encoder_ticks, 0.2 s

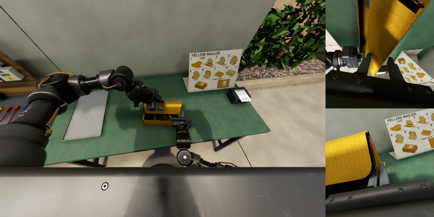R joints 7 13 -66 100 68 -11 4, 508 -115 112, 100 -3 -1, -3 -100 0, 3. L joints 73 24 -84 111 -58 -24 71, 496 1 179, 23 -53 -81, 96 2 27, 41. Torso joints 796. Base. Head 0 56. Camera 121 0 699, 56 0 -83, 0 -100 0
2125,2198,1292,3182,2820,1918,2092,3,2876,2324,1096,3312,1384,1776,2851,41,796,0,0,2048,2047,2685

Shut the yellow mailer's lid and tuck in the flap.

2126,2198,1293,3183,2819,1915,2091,5,2867,2327,1089,3325,1398,1729,2828,40,796,0,0,2048,2047,2685
